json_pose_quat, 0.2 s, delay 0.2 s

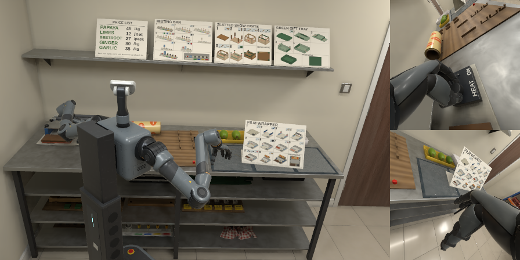R 488 -303 201, 0 0 -100, 100 -1 0, 96, tips 16 -10 123, 29 103 124, 6 104 125, -18 104 121. L 199 732 73, 0 -1 -100, -87 49 0, 24, tips 17 -27 123, 25 -67 124, 6 -67 124, -13 -42 57. Base. Camera -794 -1207 1131, 68 59 -43, 67 -74 6
{"right": {"position": [0.488, -0.303, 0.201], "rotation": [0.001, -0.711, -0.703, -0.001], "gripper": 0.096, "thumb": [0.016, -0.010, 0.123], "index": [0.029, 0.103, 0.124], "middle": [0.006, 0.104, 0.125], "ring": [-0.018, 0.104, 0.121]}, "left": {"position": [0.199, 0.732, 0.073], "rotation": [0.004, 0.504, -0.864, 0.003], "gripper": 0.024, "thumb": [0.017, -0.027, 0.123], "index": [0.025, -0.067, 0.124], "middle": [0.006, -0.067, 0.124], "ring": [-0.013, -0.042, 0.057]}, "base": [0.000, 0.000, 0.000]}

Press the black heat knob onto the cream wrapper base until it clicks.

{"right": {"gripper": 0.095, "index": [0.029, 0.103, 0.125], "middle": [0.006, 0.103, 0.125]}, "left": {"position": [0.199, 0.732, 0.064], "rotation": [0.000, 0.504, -0.864, 0.003], "gripper": 0.009, "thumb": [0.021, -0.058, 0.111], "index": [0.024, -0.050, 0.119], "middle": [0.006, -0.052, 0.118], "ring": [-0.013, -0.043, 0.057]}}
